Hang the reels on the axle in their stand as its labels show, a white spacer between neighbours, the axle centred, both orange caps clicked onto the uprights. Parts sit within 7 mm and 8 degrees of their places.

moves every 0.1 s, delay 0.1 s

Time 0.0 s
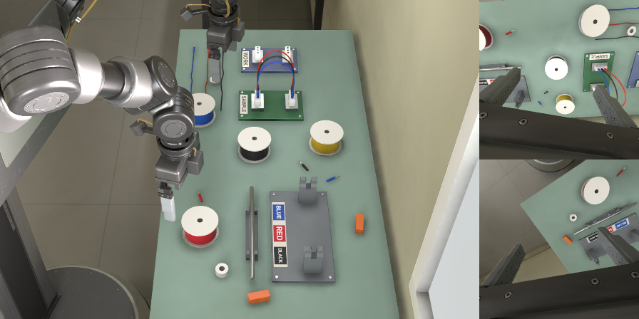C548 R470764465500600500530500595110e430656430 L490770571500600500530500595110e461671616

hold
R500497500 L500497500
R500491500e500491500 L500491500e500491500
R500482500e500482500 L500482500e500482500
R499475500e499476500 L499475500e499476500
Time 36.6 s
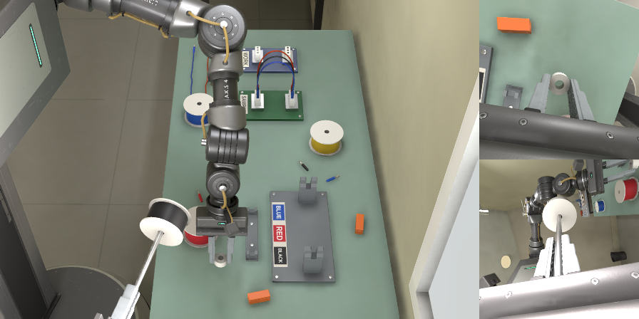C548 R451771417530494595502600505010e373730349 L488829471496595469400495499027e491724544

L498463498484494512500
L498462497485494512500
L498462497485493511500
L499462497485493511500
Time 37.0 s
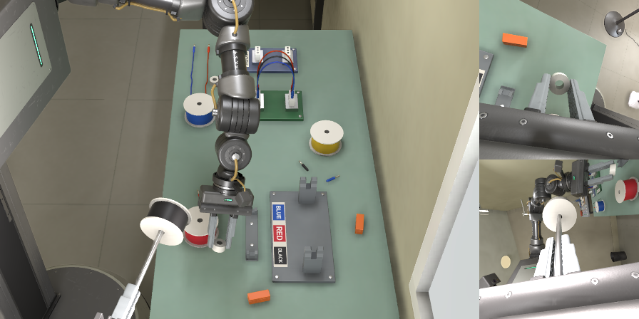C548 R451771417530494595502600505010e373730349 L487814470485585449403479493027e493722560

L499462498484494511500
L499462499484494512500
L497463500484494512500e495504531
L497463500485493512500
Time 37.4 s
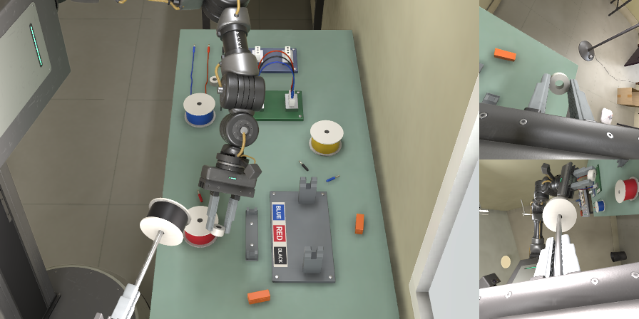C548 R451771417530494595502600505010e373730349 L487797468478567429409460490027e492723574

L495464501485493511500
L493467502484494511500
L490471505484494511500
L488473508484494512500
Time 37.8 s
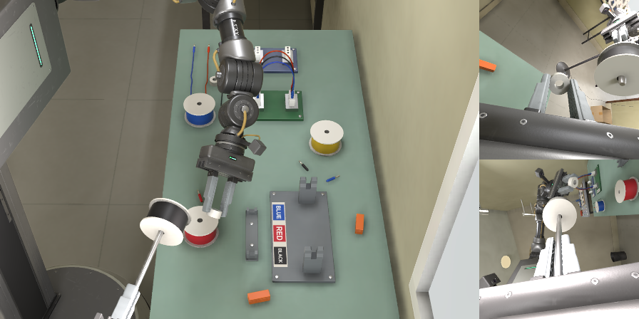C548 R451771417530494595502600505010e373730349 L486784469477550416416446491027e489726586

L483477511484493512500
L479482513485493511500
L475487513485493511500
L475490510484494511500
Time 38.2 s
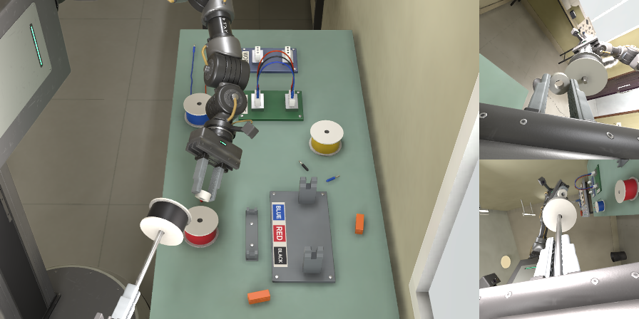C548 R451771417530494595502600505010e373730349 L479773473480524405428431498027e482734598

L478492500484494511500
L482494491485494511500
L488496485487495510500
L492499484490496507500e492525485
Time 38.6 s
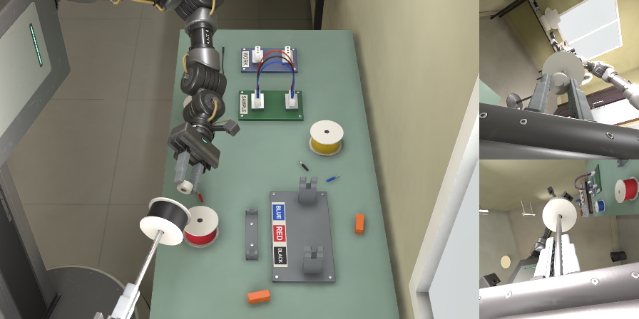C548 R451771418530494595502600505010e373730349 L470769473486500401439421508027e474746602

L496499489494497504500e497514489
hold
hold
hold
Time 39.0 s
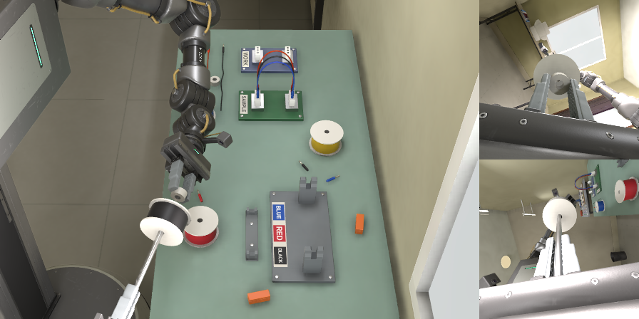C548 R451771417530494595502600505010e373730349 L468769469491490401444418513027e472753598

L496501493
L494501485501501500500
L493501482
L495501484
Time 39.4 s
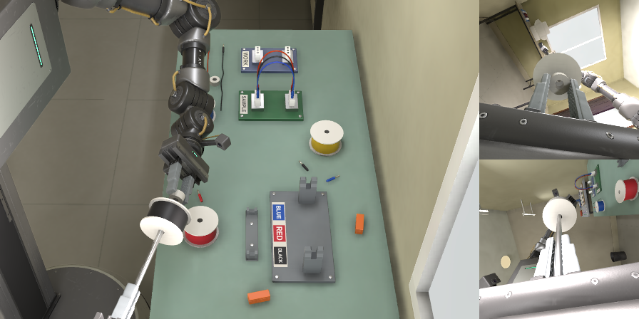C548 R451771418530494595502600505010e373730349 L467769466490490401444418513027e472754595

L494501484
L494501483
L494500485
L496501489
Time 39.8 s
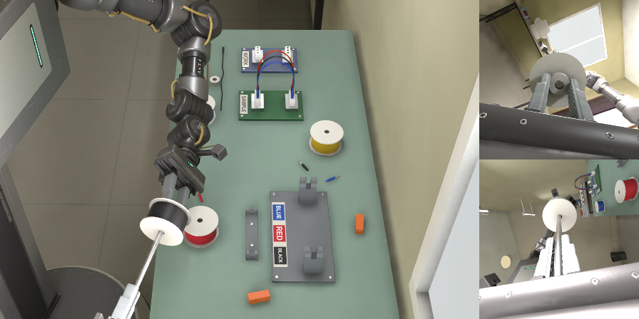C548 R451771417530494595502600505010e373730349 L465769459490491401444418513027e473757589

L498500494
hold
hold
hold
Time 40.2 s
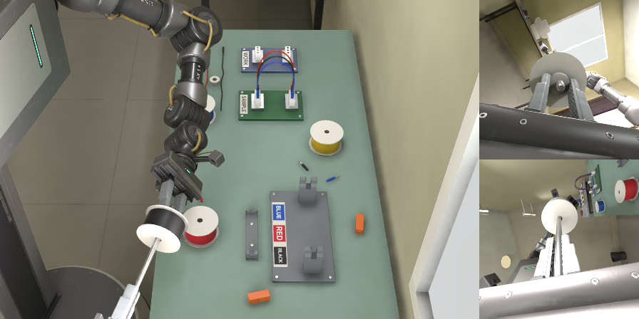C548 R451771417530494595502600505010e373730349 L464770456490491401444418513027e473758586

L499500501500500500523
hold
hold
L500499500
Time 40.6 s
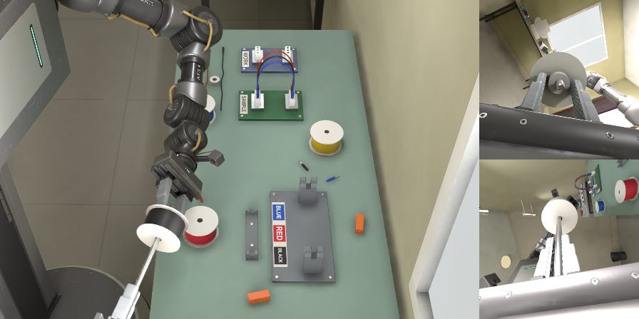C548 R451771417530494595502600505010e373730349 L464770456490491401444418513039e473758586

L503499508
L507498523
L511503535503500497540
L511512538509499494540
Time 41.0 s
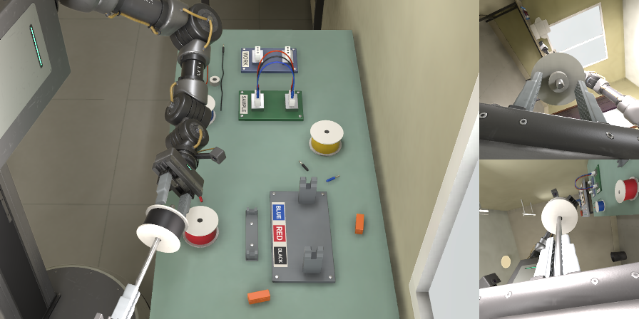C548 R451772417530494595502600505010e373730349 L465770460490491401444418513050e473757590

L509520532514499492540e505473527
L505525523517500491540
L504526516518500490537
L503527514519499490500
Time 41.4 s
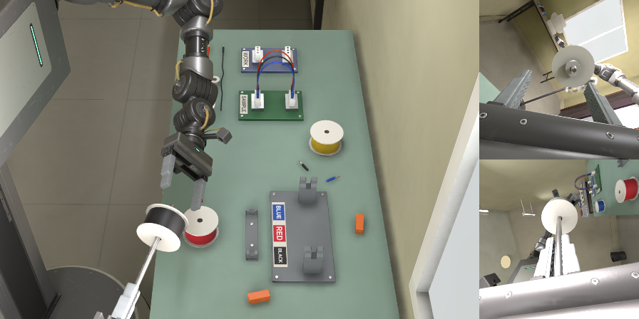C548 R451771418530494595502600505010e373730349 L469775472491505401438422502080e474747601

L503527514519499490500
L503526515518500490500
L503527516518500490500
L504526516518499490500
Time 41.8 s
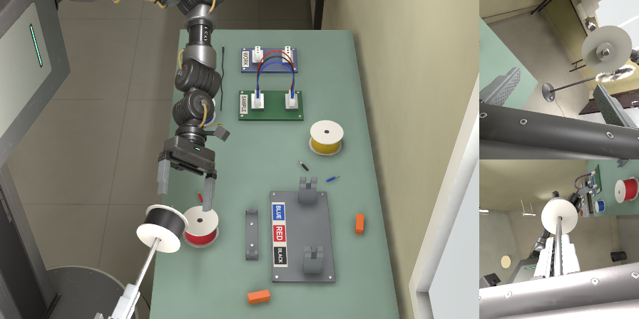C548 R451771417530494595502600505010e373730349 L470787479495534406427435480110e476741603

L504526515518499490500
L504526515519499490500
L504525516518500490500
L504525517518500490500e511489486
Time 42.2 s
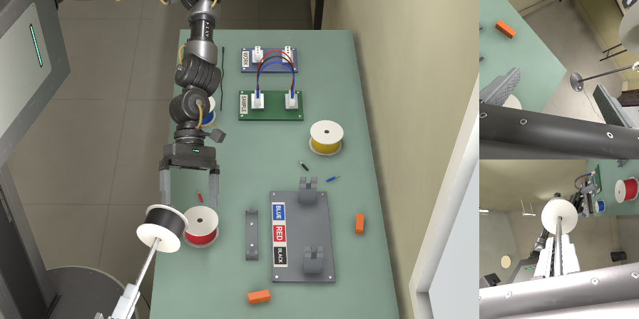C548 R451771417530494595502600505010e373730349 L472798485502557418419453465110e479737601

L505525517518499490500e511491483
L504525517519499490500
L504525517519499490500
L504524517518499490500
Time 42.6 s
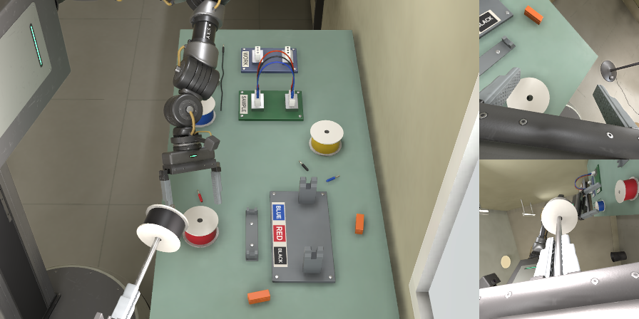C548 R451771417530494595502600505010e373730349 L474808492512575434414475455110e483734596

L504521515516499491500
L504517513514499493500
L503511509510500495500
hold
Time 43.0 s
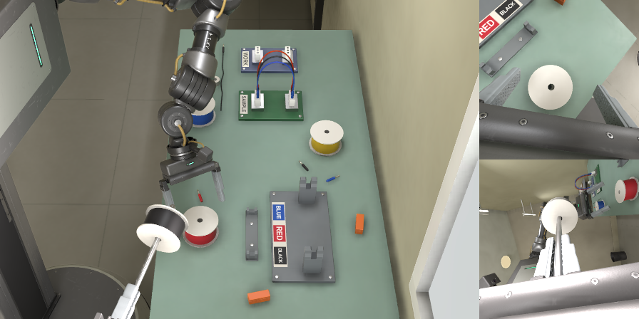C548 R451771417530494595502600505010e373730349 L475816497522584451413494451110e486734586

hold
L500500501
hold
L500502500
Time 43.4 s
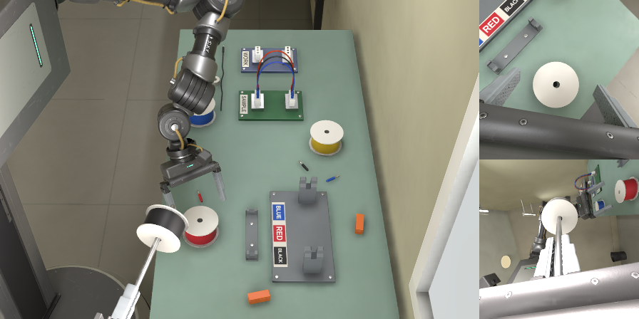C548 R451771417530494595502600505010e373730349 L476818499524587456413500451110e487734584

L501513496
L502525493
L502534494500499500500
L501535497
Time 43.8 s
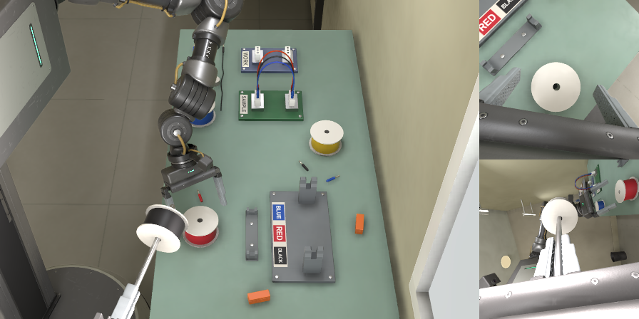C548 R451771417530494595502600505010e373730349 L477823497524587456413500451110e486737583

L500529499e493517496
L500520500
L500510501500500499500
hold
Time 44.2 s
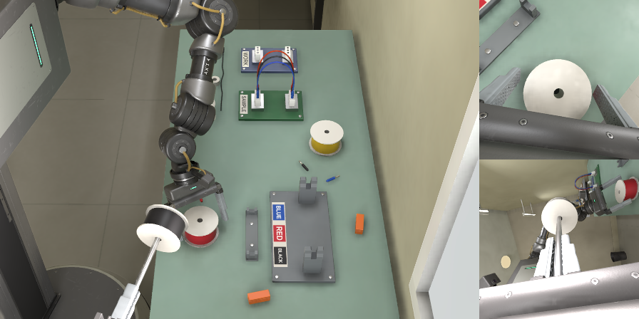C548 R451771417530494595502600505010e373730349 L477835496525587457413500451110e483745581

hold
L500499500500500500460
L500500500500500500460
L500500500500500500460
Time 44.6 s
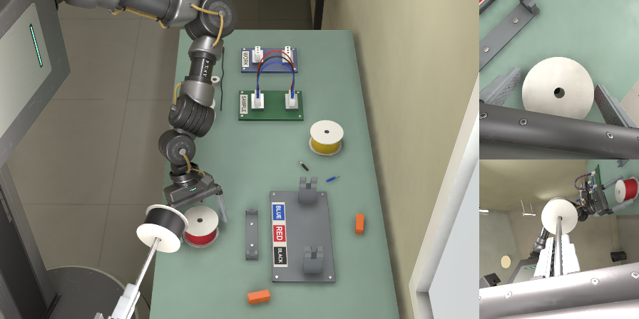C548 R451771417530494595502600505010e373730349 L477836497525587457413500451110e482745581

L499500500500500500460
L499500500500500500490
L500500500500500500490
L500500500500500500490
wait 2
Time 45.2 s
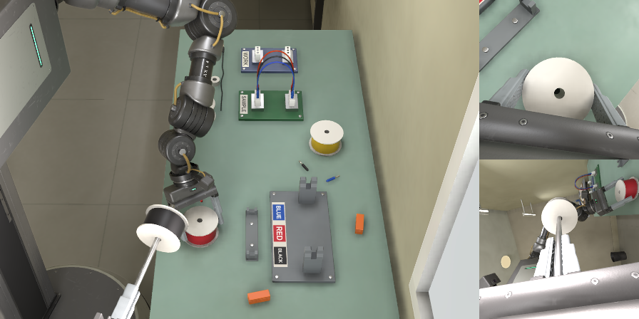C548 R451771417530494595502600505010e373730349 L477836496525587457413500451087e482745581

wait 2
L500483501
L500468501499500501500
L499460500495498504500
L497463500491495507500
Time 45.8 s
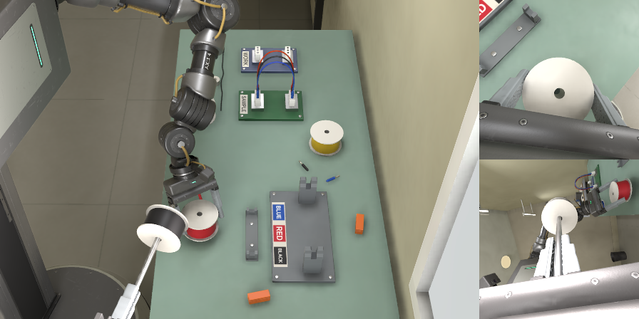C548 R451771417530494595502600505010e373730349 L477828497524586456413499450087e484742582

L497465499487493510500
L496469498485493512500
L496471497485493512500
L497471495485493512500e493493525
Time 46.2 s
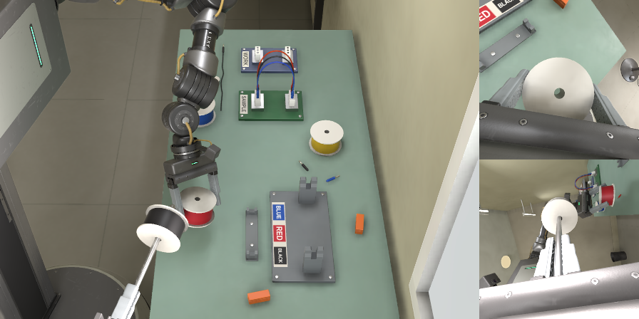C548 R451771417530494595502600505010e373730349 L476815496517580443420478445087e483737592

L497471494485493512500e493493523
L498471493484493512500e492495521
L498471492484493512500e491499519
L499471492484492512500
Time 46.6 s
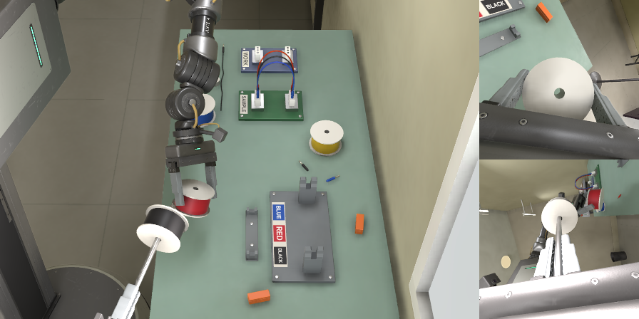C548 R451771417530494595502600505010e373730349 L475804493511569429431453444087e480734602

L499470491485492512500
L499470490485493513500
L499470489485493512500
L500471489485493512500
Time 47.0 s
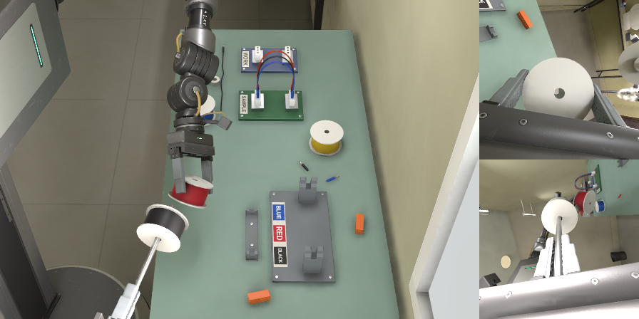C548 R451771417530494595502600505010e373730349 L475792490508554416447431450087e477735608

L500471490485493512500
L500470490484492512500
L499471490484492512500
L499471488484492512500e495510500
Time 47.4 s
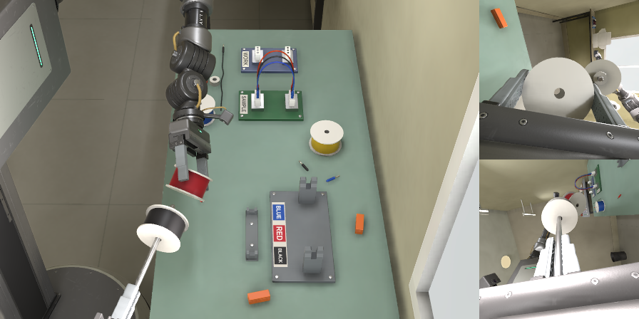C548 R451771417530494595502600505010e373730349 L475780485510537408465414462087e474737610

L499475487485493512500
L498479485485493512500
L497485482485493512500
L496489480485493512500
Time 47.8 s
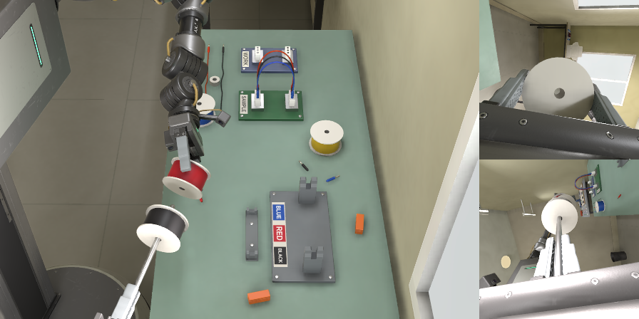C548 R451771417530494595502600505010e373730349 L474771479515519403484404478087e472743609

L495493481487494510500
L495496485490495508500
L497498492494497504500
hold
